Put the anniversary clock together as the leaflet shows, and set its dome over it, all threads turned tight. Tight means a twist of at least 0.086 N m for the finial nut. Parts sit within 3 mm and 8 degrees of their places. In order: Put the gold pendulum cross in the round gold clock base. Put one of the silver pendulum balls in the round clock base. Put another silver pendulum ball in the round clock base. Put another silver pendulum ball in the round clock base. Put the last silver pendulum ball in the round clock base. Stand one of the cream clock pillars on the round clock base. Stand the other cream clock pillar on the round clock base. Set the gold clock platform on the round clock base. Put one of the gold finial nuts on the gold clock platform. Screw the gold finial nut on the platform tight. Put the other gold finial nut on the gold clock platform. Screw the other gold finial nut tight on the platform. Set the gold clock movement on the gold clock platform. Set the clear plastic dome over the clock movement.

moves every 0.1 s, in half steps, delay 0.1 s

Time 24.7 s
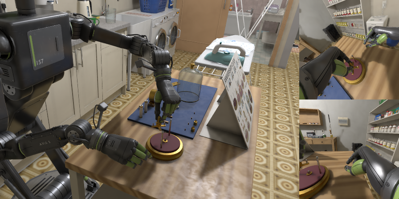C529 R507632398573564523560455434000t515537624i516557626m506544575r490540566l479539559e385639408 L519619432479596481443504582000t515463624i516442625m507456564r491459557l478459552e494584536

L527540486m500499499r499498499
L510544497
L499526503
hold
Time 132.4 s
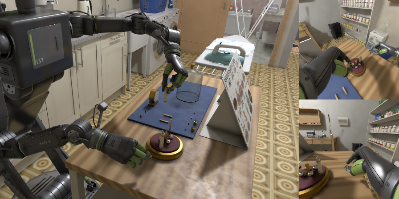C529 R507631398573565522560455434000t515537624i516557626m506544575r490540566l479539559e385638409 L524599450463584461430503571001t515465624i516442625m506455563r490457556l478458551e492562558

L521536448502492499500
L511540475
L503536494
L498516501
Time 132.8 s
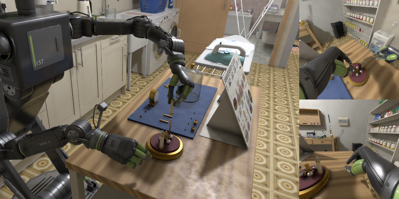C529 R507631398573564523560455434000t515537624i516557626m506544575r490540566l479539559e385639408 L529607440465584460427502568001t515465624i516442625m506455563r490457556l478458551e495563546

hold
hold
hold
L498500501499500498500
L498504501496500498500
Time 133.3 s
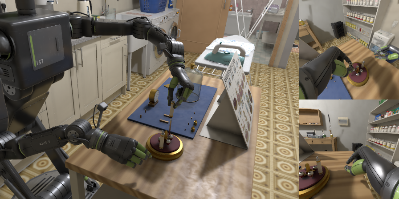C529 R507632398573564523560455434000t515537624i516557626m506544575r490540566l479539559e385639408 L529608440465584459427503568001t515465624i516442625m506455563r490457556l478458551e495564546

L497506502
L496506500496500498500
L496508500
L496510500
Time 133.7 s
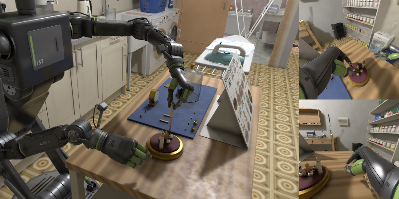C529 R507632398573565523560455434000t515537624i516557626m506544575r490540566l479539559e385639408 L529610440467584457427505568001t515465624i516442625m506455563r490457556l478458551e495566547

L498508501
L498508501
L498506501
hold
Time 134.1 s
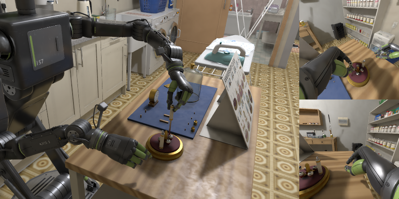C529 R507632398573565523560455434000t515537624i516557626m506544575r490540566l479539559e385639408 L528612440467584457427506568001t515465624i516442625m506455563r490457556l478458551e495567547

L497498499
hold
hold
L498512501
L498528501
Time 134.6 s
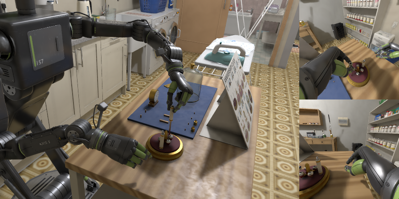C529 R507631398573564523560455434000t515537624i516557626m506544575r490540566l479539559e385639408 L528613440467584457427506568001t515465624i516442625m506455563r490457556l478458551e495567547

L497538499
L497538499
L497540499
L497540499e499518491
